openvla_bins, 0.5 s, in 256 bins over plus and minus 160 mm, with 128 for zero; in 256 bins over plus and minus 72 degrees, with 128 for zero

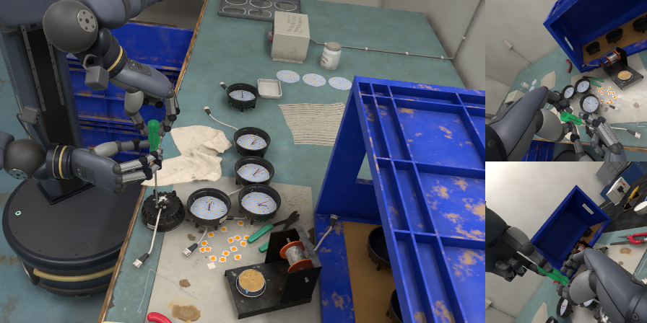R -170 -21 816, 80 -34 49, 59 58 -57, 22, tips 16 30 124, 24 67 125, 6 67 125, -10 43 56, -22 41 51. L -160 -59 786, -9 73 67, -93 18 -32, 12, tips 14 -34 123, 23 -61 124, 6 -61 124, -10 -43 56, -22 -41 51. Camera 743, 9 -74 -67

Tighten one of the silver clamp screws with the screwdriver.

128 127 126 128 128 128 71 127 126 128 128 129 128 128 130 129 128 126 134 128 127 133 128 128 128 128 128 128 0 128 128 128 128 128 128 128 128 128 128 128 128 128 128 128
